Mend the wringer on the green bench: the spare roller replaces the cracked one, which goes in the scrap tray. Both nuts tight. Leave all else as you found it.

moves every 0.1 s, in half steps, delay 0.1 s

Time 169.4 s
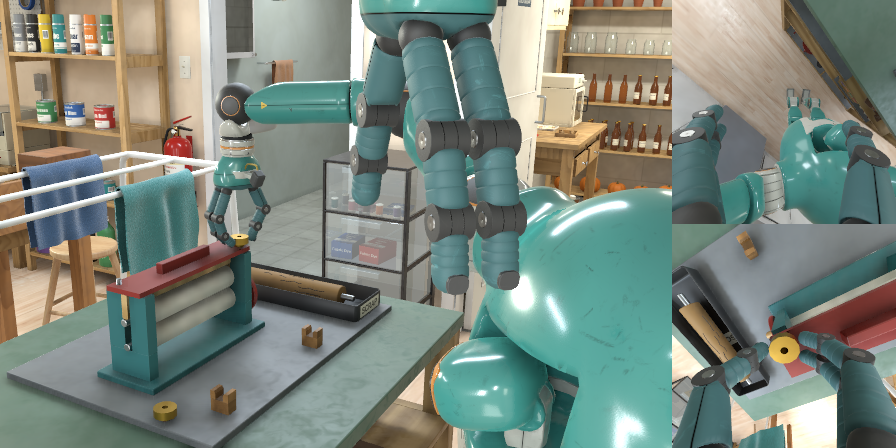C515 R459590554500600500429500430033t500474645i512524646m488525646e531531534 L511522338500600501473499596126t500575645i512426647m488426647e557500291

R500500500501380502500t500499500m500501500
R498500501500378500500
R498500501500378500500i500501500
R498500501500380500500t500499500
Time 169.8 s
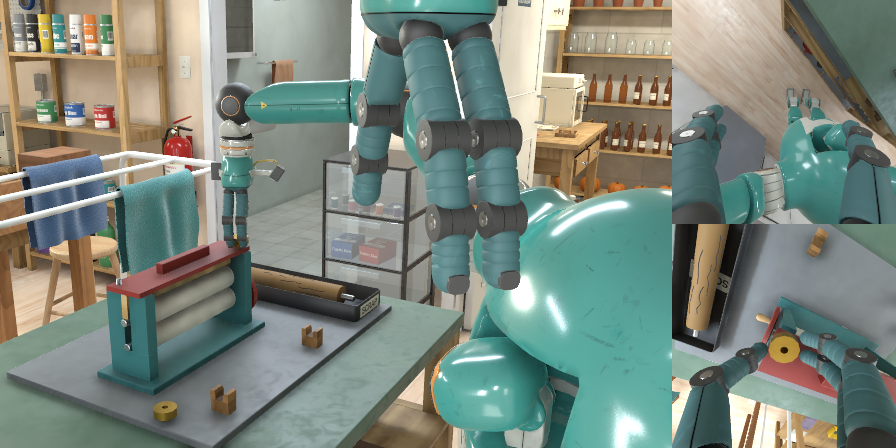C515 R459590554500600500510500400035t500473645i512526646m488526646e531531534 L511522338500600501473499596126t500575645i512426647m488426647e557500291

R500500500501380502500
R499500498501378502500
R499500498500378500500
R499500498502380499500
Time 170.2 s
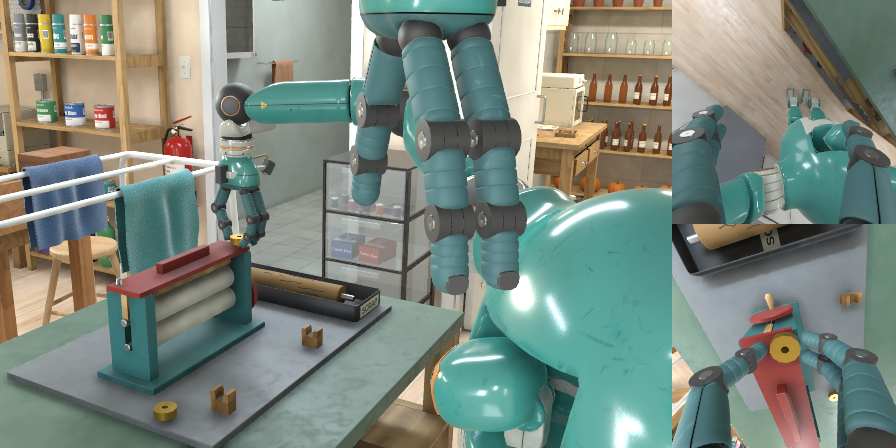C515 R459590554500600500583500445037t500472645i512526646m488526646e531530534 L511522338500600501473499596126t500575645i512426647m488426647e557500291

R500500500501380502500e502506503
R500500500501380502500
R501500497500378500500
R502500499502380499500
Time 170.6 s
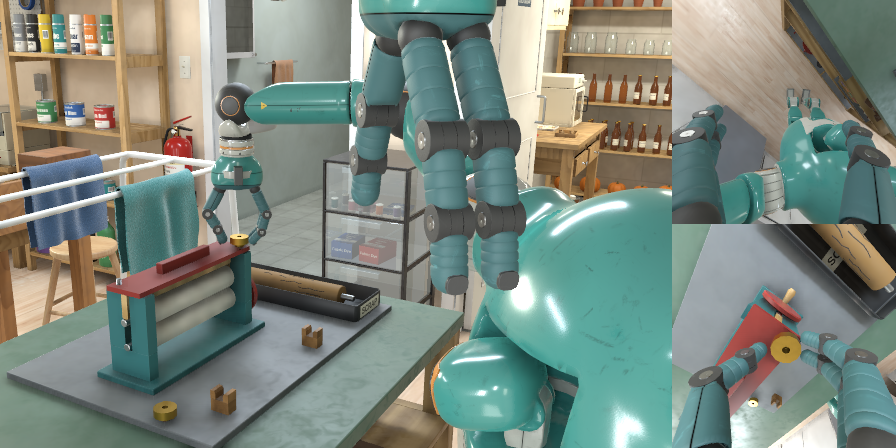C515 R458590554500600500595500530037t500472645i512526646m488526646e531531534 L511522338500600501473499596126t500575645i512426647m488426647e557500291

R499500498500378500500
R502500499500380500500
R502500499500378500500
R502500499500378500500
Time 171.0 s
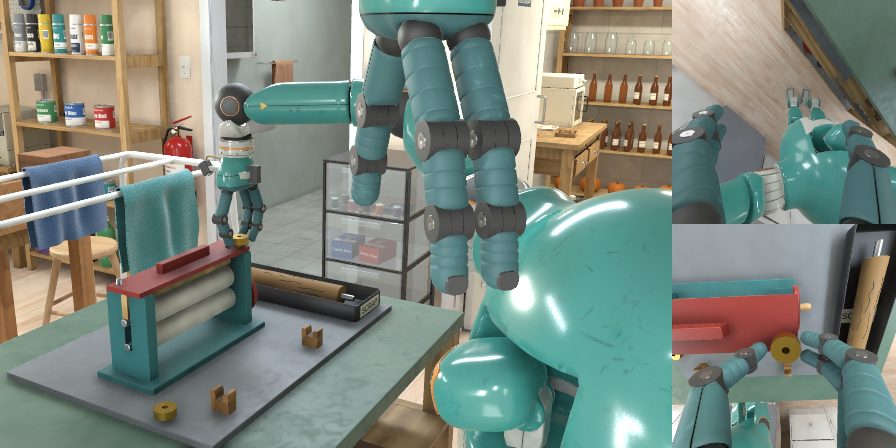C515 R459590554500600500537500593037t500472645i512526646m488526646e531531534 L511522338500600501473499596126t500575645i512426647m488426647e557500291

R500500500500380500500
R500500500500380500500
R501500502500378500500
R503500501500386500500e502506503
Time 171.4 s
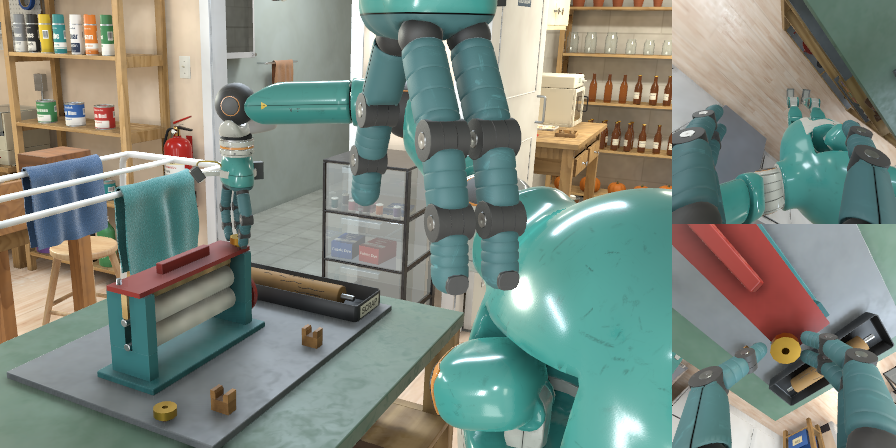C515 R459590553500600500451500587037t500472645i512526646m488526646e531531534 L511522338500600501473499596126t500575645i512426647m488426647e557500291

R500500500500428500500
hold
hold
R500500500500500500500
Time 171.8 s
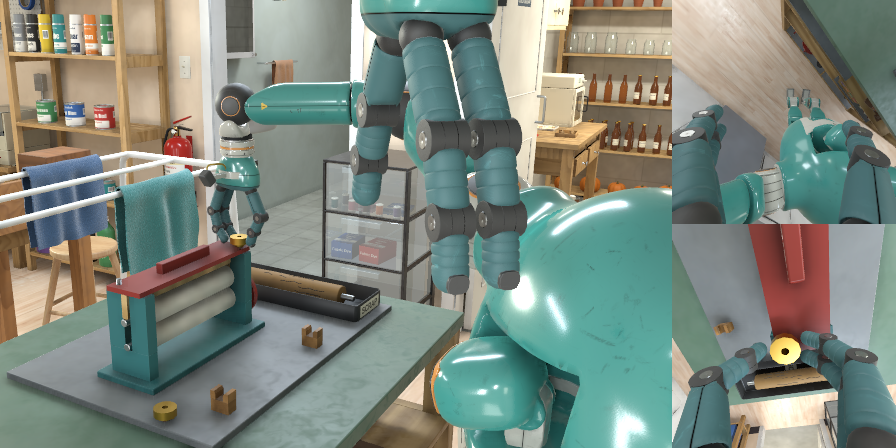C515 R459591554500600500419500558037t500472645i512526646m488526646e531531535 L511522338500600501473499596126t500575645i512426647m488426647e557500291

hold
Rt500504500i500496500m500497500
R501500502500502500500i500495500m500496500
Rt500504500
R500500500500502500500t500504500i500495500m500496500
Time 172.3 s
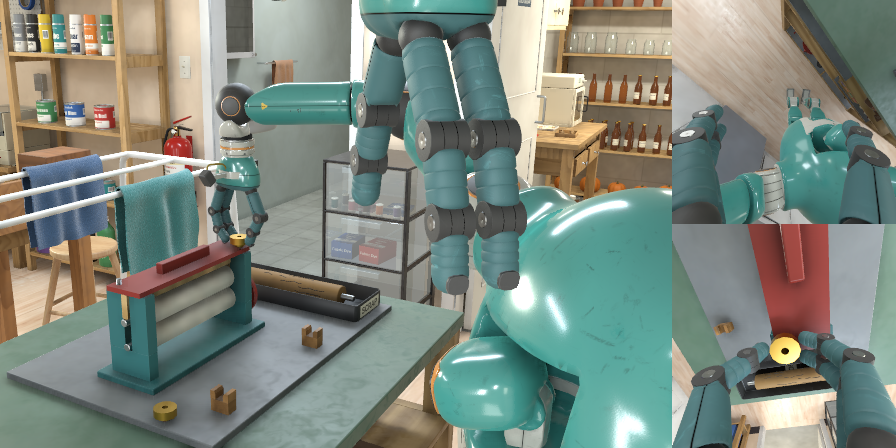C515 R459591554500600500419500559031t500475645i512523646m488523646e531531535 L511522338500600501473499596126t500575645i512426647m488426647e557500291

R500500500500504500500t500499500i500495500m500496500
Rt500501500i500499500m500501500
R500500500500512500500t500513496i500491497m500491498
R501500497500552500500t500526489i500482493m500482494
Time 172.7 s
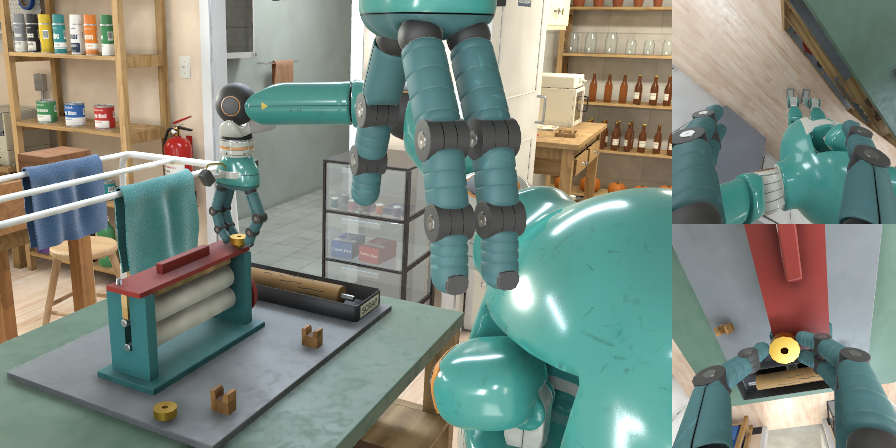C515 R459590554500600500421500561029t500476645i512521647m488522646e531531535 L511522338500600501473499596126t500575645i512426647m488426647e557500291

R499500498500594500500t500534482i500474488m500474489
R499500498500616500500t500531483
R498500501500622500500t500531484i500473489m500474489
R498498501498620501500
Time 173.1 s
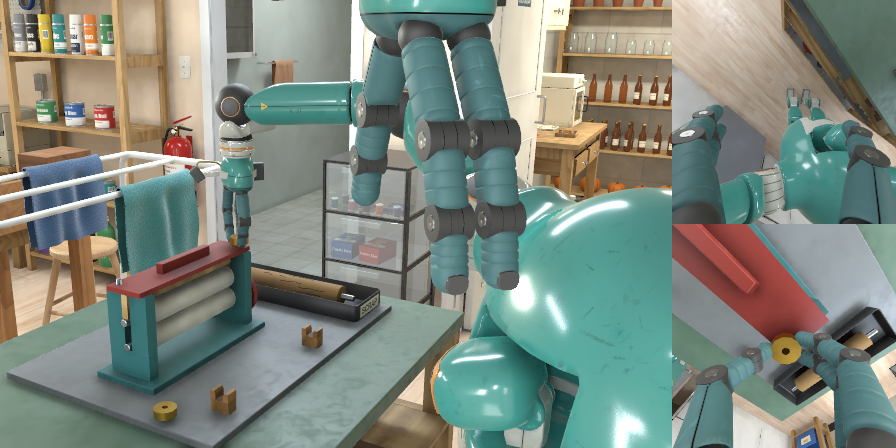C515 R459591553500600500477500597023t500480644i512520646m488520646e531531534 L511522338500600501473499596126t500575645i512426647m488426647e557500291

R500498500498620501500
R500498500500620500500
R500498500500622500500
R500498500500622500500
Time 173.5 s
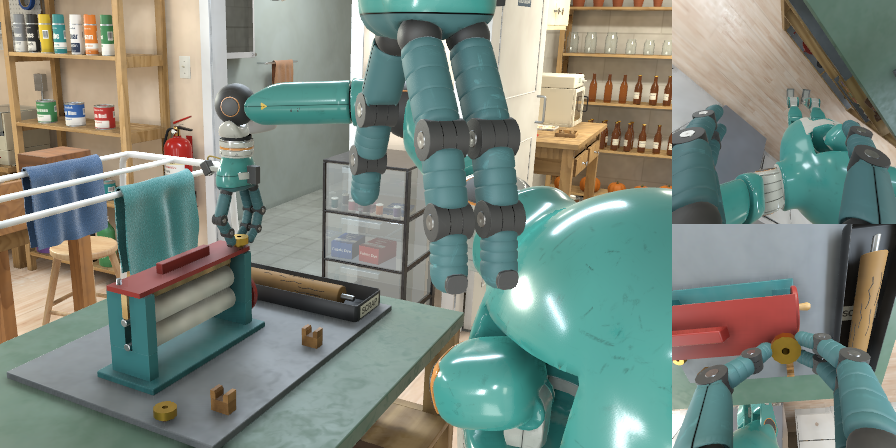C515 R459591554500600500561500579023t500480644i512520646m488520646e531531534 L510522338500600501473499596126t500575645i512426647m488426647e557500291

R500498500498620501500
R500498500498620501500e498504501
R500498500498622501500
R500498500500622500500
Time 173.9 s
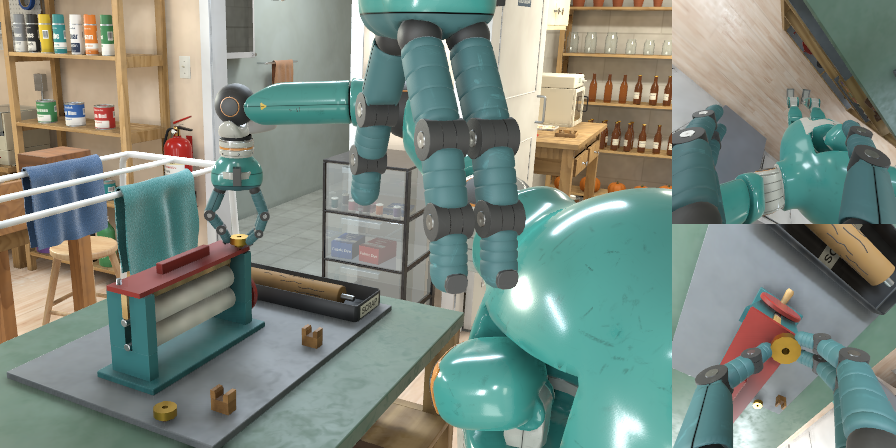C515 R458591554500600500600500503023t500480644i512520646m488520646e531531534 L510522338500600501473499596126t500575645i512426647m488426647e557500291

R502498499500622500500
R502498499500622500500
R502498499498622501500
R501500497498620501500
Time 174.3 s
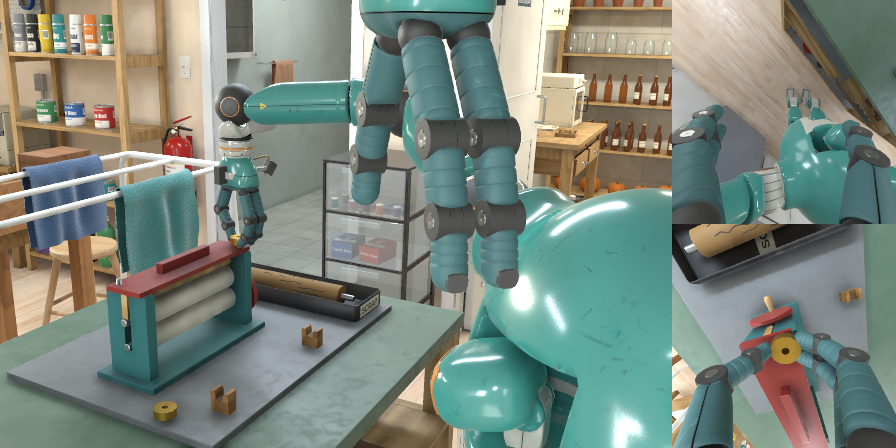C515 R459591554500600500564500424023t500480644i512520646m488520646e531530534 L511521338500600501473499596126t500575645i512426647m488426647e557500291

R501498497500622500500e501504502
R501498497500620500500
R499500498500620500500
R499498498500620500500
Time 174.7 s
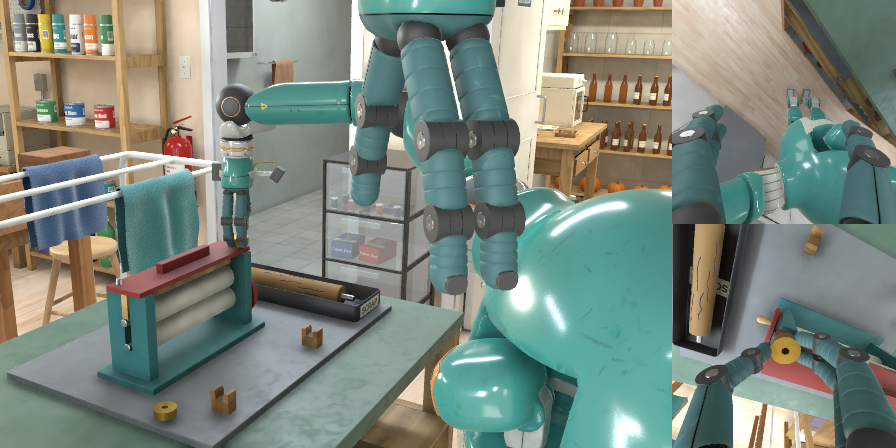C515 R459591554500600500481500402023t500480644i512519646m488520646e531531534 L511522338500600501473499596126t500575645i512426647m488426647e557500291

R499498498500620500500
R499500498500622500500
R499500498500614500500
R499498498500572500500
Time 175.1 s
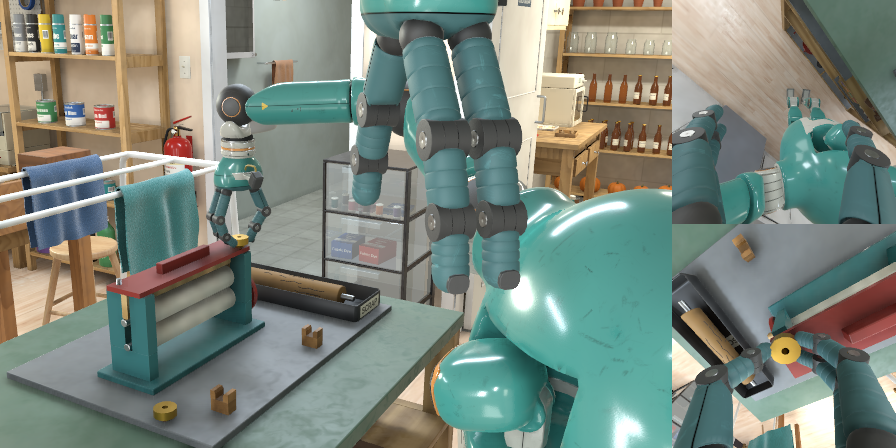C515 R459591554500600500412500452023t500480644i512519646m488520646e531530534 L511521338500600501473499596126t500575645i512426647m488426647e557500291

R499498498500528500500
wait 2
Rt500524489i500480492m500480492
R498500501500498500500t500509497i500493498m500493498
R498500501500494500500t500499500i500501500m500501500
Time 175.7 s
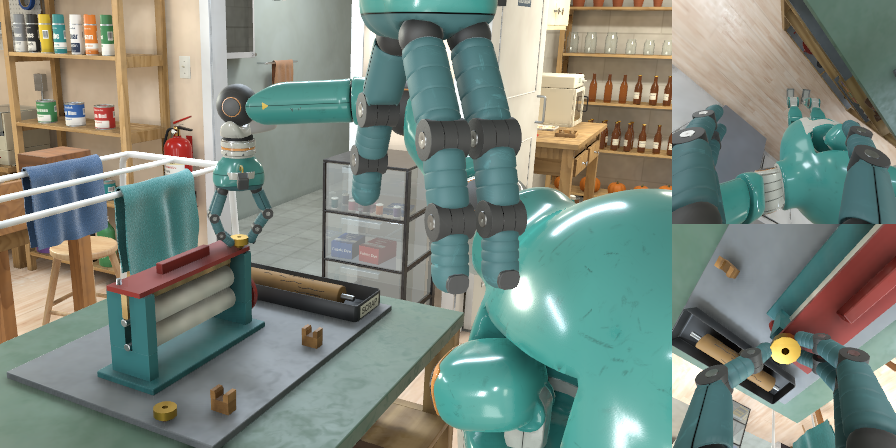C515 R459591554500600500404500472023t500479644i512519646m488520646e531530534 L511522338500600501473499596126t500575645i512426647m488426647e557500291

R500500500500486500500t500498500i500502500m500502500
R500500500500450500500t500498500i500503500m500503500
R500500500502410499500t500498500i500503500m500503500
R498500501502390499500m500503500
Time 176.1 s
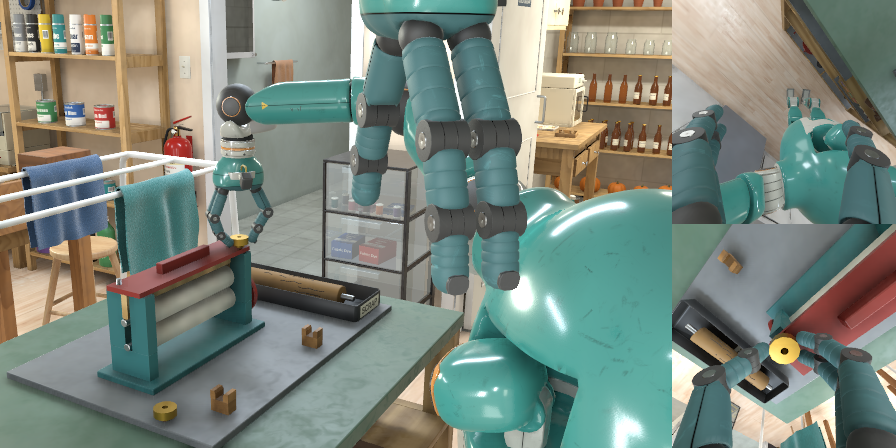C515 R459591554500600500410500457029t500476645i512522646m488522646e531530534 L511522338500600501473499596126t500575645i512426647m488426647e557500291

R498500501500388500500i500502500m500502500e499508503
R498500501500388500500i500503500
R498500501500386500500m500501500
R500500500500388500500t500499500
